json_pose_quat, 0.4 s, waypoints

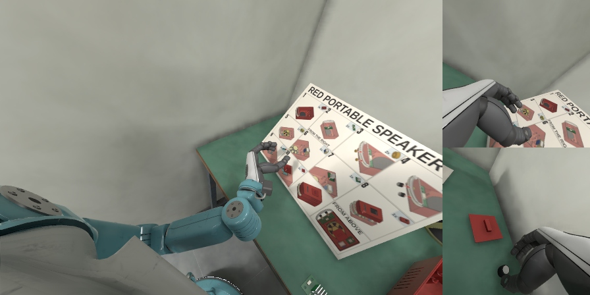R 714 -349 42, 0 0 -100, 99 17 0, 41, tips 15 19 124, 24 75 125, 6 75 125. L 524 33 147, 83 -56 0, -56 -83 7, 39, tips 15 -20 124, 24 -74 126, 7 -73 125. Base. Head 29 46. Camera 183 39 478, 61 33 -72, 48 -88 0
{"right": {"position": [0.714, -0.349, 0.042], "rotation": [0.000, 0.646, 0.764, 0.001], "gripper": 0.041, "thumb": [0.015, 0.019, 0.124], "index": [0.024, 0.075, 0.125], "middle": [0.006, 0.075, 0.125]}, "left": {"position": [0.524, 0.033, 0.147], "rotation": [0.231, 0.681, -0.184, 0.670], "gripper": 0.039, "thumb": [0.015, -0.020, 0.124], "index": [0.024, -0.074, 0.126], "middle": [0.007, -0.073, 0.125]}, "base": [0.000, 0.000, 0.000], "head": [0.503, 0.807]}

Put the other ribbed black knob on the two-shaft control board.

{"right": {"position": [0.713, -0.349, 0.016], "gripper": 0.042, "index": [0.023, 0.075, 0.125], "middle": [0.006, 0.076, 0.125]}, "left": {"thumb": [0.016, -0.020, 0.124]}}
